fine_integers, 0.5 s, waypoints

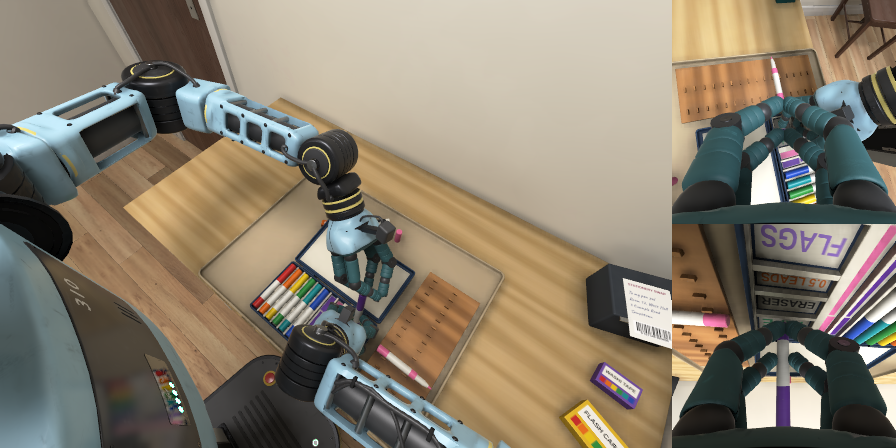R 349 -53 829, 49 16 -86, -30 95 0, 0, tips 19 -5 130, 19 8 131, -19 12 131, -19 -14 131. L 388 -54 945, -18 -62 -77, -98 7 17, 0, tips 19 5 131, 19 -7 131, -19 -6 131, -19 6 131. Base. Camera 225 -176 1431, 35 43 -83, 75 -67 -3
34903,-5345,82888,-3950,25738,1133,0,1858,-541,13039,1857,792,13060,-1857,1160,13093,-1857,-1416,13081,38806,-5447,94535,17543,-17812,4471,0,1857,547,13089,1857,-722,13122,-1857,-615,13134,-1857,610,13149,0,0,0

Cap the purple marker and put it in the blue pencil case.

34885,-5355,83279,-3951,25742,1132,43,1858,-290,12945,1857,436,12907,-1857,596,12918,-1857,-852,12911,39575,-5253,95121,17684,-17727,4520,466,1857,1433,13093,1857,-1440,13041,-1857,-1401,13045,-1857,1390,13078,-17,7,0
